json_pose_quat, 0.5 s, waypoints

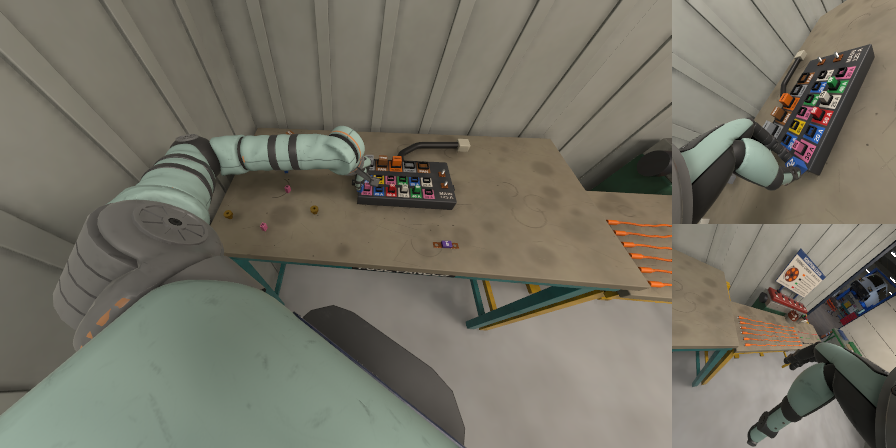R 357 -472 377, 0 0 -100, 91 -42 0, 81, tips 13 -10 103, 18 89 104, 3 90 105. L 467 248 110, -1 -1 -100, -99 -15 1, 3, tips 13 -27 105, 13 -47 106, 5 -38 53. Base. Camera 73 41 575, 44 33 -83, 57 -82 -2
{"right": {"position": [0.357, -0.472, 0.377], "rotation": [0.000, 0.843, 0.537, 0.000], "gripper": 0.081, "thumb": [0.013, -0.010, 0.103], "index": [0.018, 0.089, 0.104], "middle": [0.003, 0.090, 0.105]}, "left": {"position": [0.467, 0.248, 0.110], "rotation": [0.004, 0.758, -0.652, -0.001], "gripper": 0.003, "thumb": [0.013, -0.027, 0.105], "index": [0.013, -0.047, 0.106], "middle": [0.005, -0.038, 0.053]}, "base": [0.000, 0.000, 0.000]}

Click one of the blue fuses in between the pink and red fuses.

{"right": {"position": [0.357, -0.473, 0.377], "rotation": [0.000, 0.843, 0.537, 0.001]}, "left": {"position": [0.529, 0.221, 0.101], "rotation": [0.003, 0.853, -0.522, -0.002], "gripper": 0.000, "thumb": [0.014, -0.041, 0.100], "index": [0.016, -0.033, 0.100], "middle": [0.005, -0.038, 0.052]}}
